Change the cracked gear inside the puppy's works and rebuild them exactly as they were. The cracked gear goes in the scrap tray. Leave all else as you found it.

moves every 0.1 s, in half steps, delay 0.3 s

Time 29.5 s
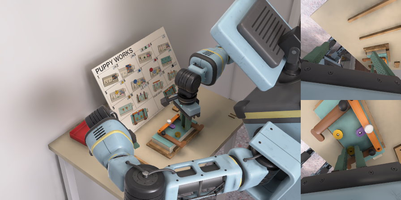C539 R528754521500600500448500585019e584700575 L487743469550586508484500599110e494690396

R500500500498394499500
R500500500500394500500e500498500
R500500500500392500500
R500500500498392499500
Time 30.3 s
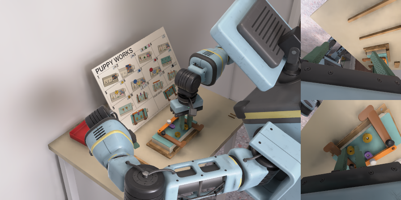C539 R528754521500600500408500460019e584701575 L487743469550586508484500599110e494690396

R500500500498392499500e500500500
R500500500497394501500
R500500500497394501500
R500500500500402500500e500498500
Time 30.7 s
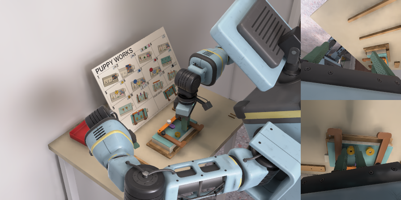C539 R528754521500600500473500404019e584701575 L487743469550586508484500599110e494690396

R500500500500436500500
hold
hold
R500500500500500500500
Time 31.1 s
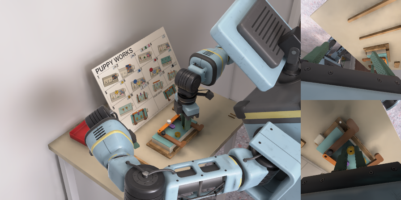C539 R528754521500600500544500410019e584701575 L487743469550586508484500599110e494690396

hold
R500500500500500500510
R500500500500500500507
hold
hold
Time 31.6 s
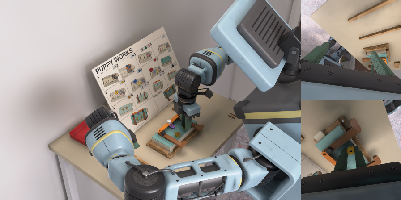C539 R528754521500600500548500412019e584700575 L487743469550586508484500599110e494690396

R500500500500508500500
R500494500500544500500
R500486500500584500500
R498484499500602500500e497486496
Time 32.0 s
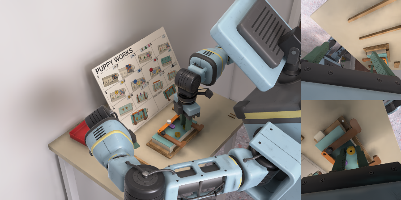C539 R528754521500600500547500412026e584700575 L487743469550586508484500599110e494690396

R499486497503604499500e499484497
R497490496503606499500e494490493
R494494495500606500500e494496493
R492496494500608500500e494496493
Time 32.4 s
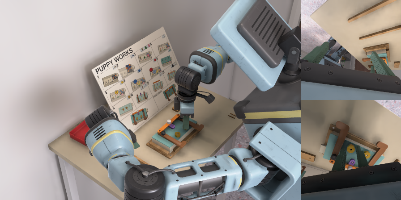C539 R528752521500600500489500401026e584699575 L487742469550586508484500599110e494690396

R493500492502608501500e492496489
R495502491502608501500e492498489
R494500490500606500503e496496494
R493500492500606500500e494498490
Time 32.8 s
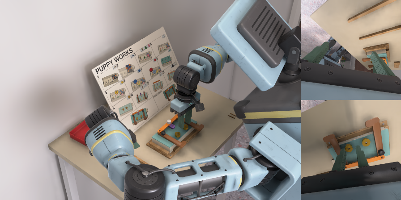C539 R527751520500600500422500437026e583698574 L487743469550586508484500599110e494690396

R493500492501606498500e494498490
R493500492500606500500e492498489
R495502491500606500500e494500493
R493498492502606501500e494496490
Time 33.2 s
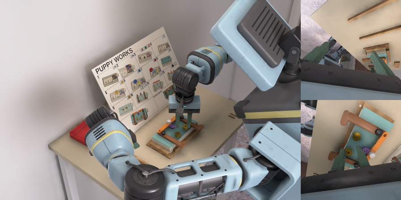C539 R526750518500600500401500511029e582697572 L487742469550586508484500599110e494690396

R493500492503606499500e493494488
R493500492500606500500e494496490
R493500492500606500500e494496490
R494500493500606500500e494494490
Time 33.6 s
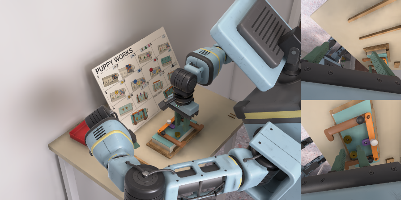C539 R524751516500600500437500578029e581697570 L487743469550586508484500599110e494690396

R494498490500608500500
R494500490500608500500
R493502492500606500503
R493500492502606501500e493492488
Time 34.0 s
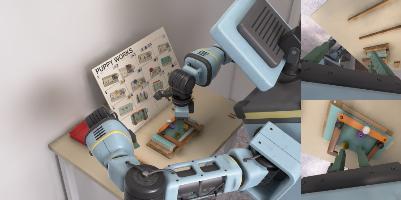C539 R523751515500600500510500599029e579696568 L487742469550586508484500599110e494690396

R494500493503606499500e494488488
R494502493500606500500e495490491
R494506493500608500500
R497516496500608500500
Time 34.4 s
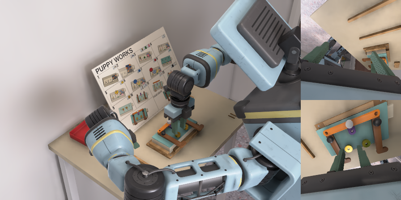C539 R521751513500600500578500563032e578695566 L487743469550586508484500599110e494690396

R499526497500598500500
R500520500500562500500
R500508500500524500500
R500500500
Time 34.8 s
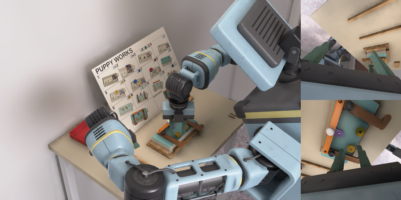C539 R521753512500600500599500489032e577695564 L487743469550586508484500599110e494690396

hold
R500500500500498500479
R500500500
hold
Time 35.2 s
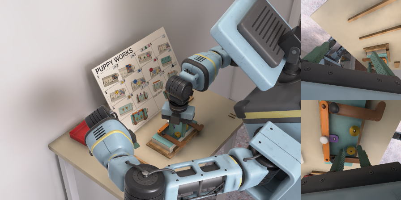C539 R521755512500600499596500471032e577697564 L487743469550586508484500599110e494690396

hold
R500500500500492500500
R500500500500456500500e500496500
R500500500500418500500
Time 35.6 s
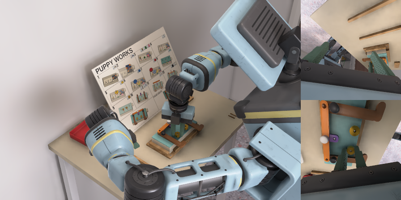C539 R521755512500600499596500471020e577697564 L487743469550586508484500599110e494690396

R500500500500398500500
R500500500499394502500e498504499
R500500500499394502500
R500500500498394499500e502498501
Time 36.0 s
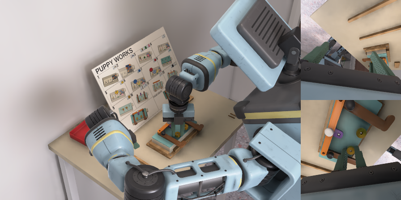C539 R521755512500600500599500511019e577696564 L487743469550586508484500599110e494691396

R500500500498394499500
R500500500500394500500
R500500500499394502500
R500500500497392501500e501502503
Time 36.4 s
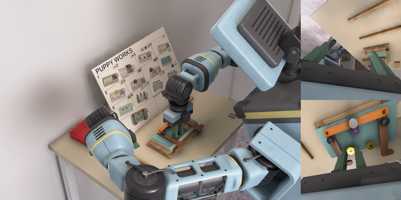C539 R521755512500600500570500572019e577697564 L487743469550586508484500599110e494690396

R500500500498394499500
R500500500498394499500
R500500500500394500500
R500500500500392500500e500498500
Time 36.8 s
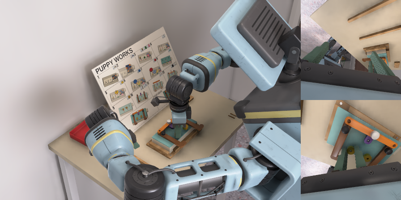C539 R521755512500600500488500599019e577698564 L487743469550586508484500599110e494690396

R500500500498392499500
R500500500498394499500
R500500500498394499500e500500500
R500500500500394500500
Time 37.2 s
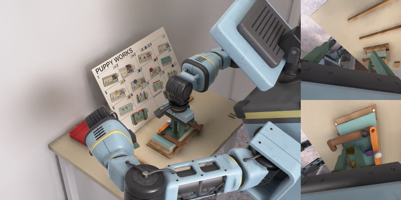C539 R521755512500600500421500562019e577699564 L487743469550586508484500599110e494690396

R500500500500394500500
R500500500498394499500
R500500500498392499500e500498500
R500500500498394499500 Le502490501
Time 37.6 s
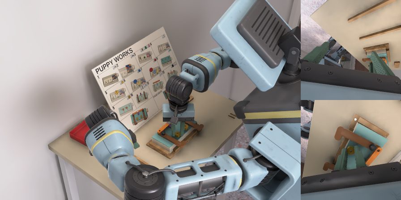C539 R521755512500600500401500489019e577699564 L487743469550586508484500599110e494690396

R500500500499394502500
R500500500499394502500e500500500
R500500500498392499500 Le498504499
R500500500498392499500
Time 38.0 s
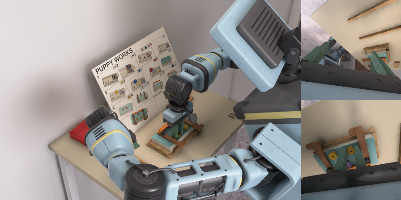C539 R521755512500600500437500422019e577699564 L487743469550586508484500599110e494690396

R500500500498394499500 L501504498500500500500
R500500500498400499500
R500500500497438501500
R500500500499478502500
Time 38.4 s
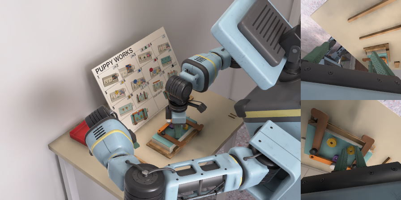C539 R520755512500600500511500401019e577699564 L487743469550586508484500599110e494690396

R500500500500496500500
hold
hold
R500500500500500500510
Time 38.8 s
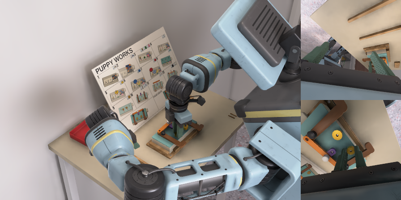C539 R520755512500600500547500412019e577700564 L487743469549587508484500599110e494690396

R500500500500500500507
hold
hold
R500500500500508500500
R500498500500544500500
